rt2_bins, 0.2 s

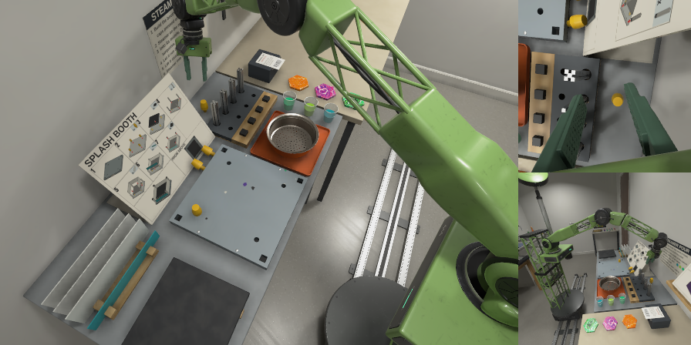R 1079 -86 211, -19 27 -94, 82 57 -1, 47. Base. Camera 372 441 938, 33 -42 -84, -77 -64 2

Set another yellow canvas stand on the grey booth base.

0 141 113 92 129 128 124 140 128 128 128
